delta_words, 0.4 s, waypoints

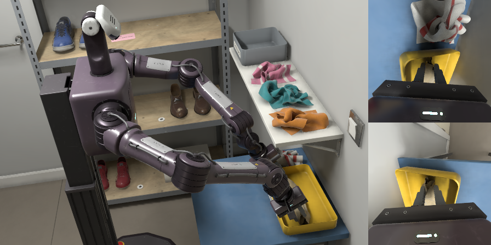R 297 1156 1048, 44 88 15, -87 46 -17, 22. L 267 1159 1276, 57 82 -2, 81 -57 13, 22. Base. Camera 1207, -5 57 82, 100 9 0

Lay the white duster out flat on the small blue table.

R left 45 up 52 near 9 tipnear 1 tipleft 1 open 5 L left 46 up 52 away 5 tipleft 2 open 5 B500500500
